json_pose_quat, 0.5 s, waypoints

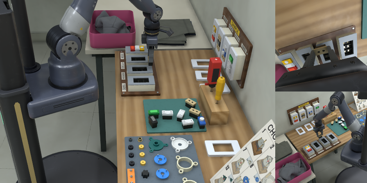R 471 29 104, -1 -1 -100, -41 -91 1, 43. Base. Camera -271 -1237 943, 38 72 -58, 89 -46 2
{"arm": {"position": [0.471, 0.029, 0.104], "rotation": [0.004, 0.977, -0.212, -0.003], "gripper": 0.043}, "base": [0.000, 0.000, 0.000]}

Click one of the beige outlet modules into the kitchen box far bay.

{"arm": {"position": [0.479, 0.114, 0.101], "rotation": [0.000, 0.978, -0.208, -0.005], "gripper": 0.033}}
